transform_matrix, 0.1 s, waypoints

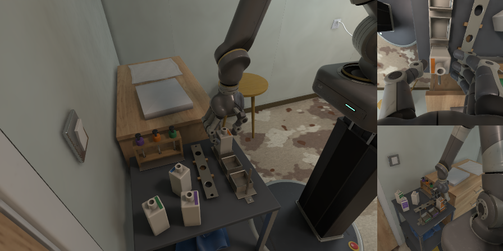R 464 -64 969, 4 0 -100, 99 13 4, 59, tips 0 -42 176, 30 39 178, 0 40 178, -30 40 178. Base. Camera 636 487 1461, -6 -78 -62, -99 13 -7
matrix: -0.127 0.991 0.042 0.464 0.992 0.127 -0.003 -0.064 -0.008 0.041 -0.999 0.969; gripper: 0.059; thumb: 0.000 -0.042 0.176; index: 0.030 0.039 0.178; middle: 0.000 0.040 0.178; ring: -0.030 0.040 0.178
base: 0.000 0.000 0.000

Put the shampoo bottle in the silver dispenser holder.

matrix: -0.135 0.990 0.034 0.463 0.991 0.135 0.008 -0.064 0.003 0.034 -0.999 0.972; gripper: 0.061; thumb: 0.000 -0.043 0.176; index: 0.030 0.040 0.178; middle: 0.000 0.041 0.178; ring: -0.030 0.041 0.178
